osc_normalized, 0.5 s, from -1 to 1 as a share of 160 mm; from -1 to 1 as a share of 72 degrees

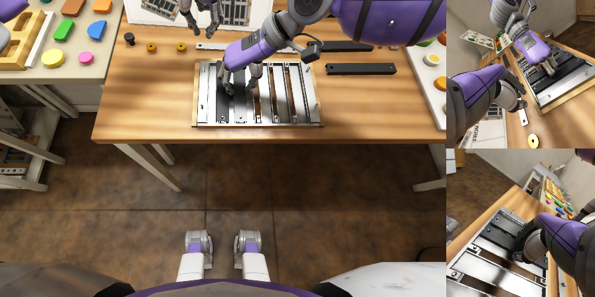R 449 -40 29, -4 0 -100, 3 100 0, 25, tips 15 26 125, 25 66 126, 7 66 125, -10 43 56. L 559 47 97, 0 0 -100, 3 100 0, 12, tips 15 -34 124, 24 -60 125, 6 -60 125, -10 -40 66. Base. Head 0 69. Camera 131 0 436, 36 0 -93, 0 -100 0

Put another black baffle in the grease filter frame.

[0.000, -0.003, -0.001, 0.000, 0.000, 0.000, 0.29, -0.002, -0.070, 0.011, 0.001, 0.062, 0.007, 0.001, 0.054, 0.007, 0.000, -0.003, 0.012, 0.000, 0.000, 0.000, 0.000, 0.000, 0.000, 0.75, 0.000, 0.000, 0.000, 0.000, 0.000, 0.000, 0.000, 0.000, 0.000, 0.000, 0.000, 0.000, 0.000, 0.000, 0.000, 0.000, 0.000]
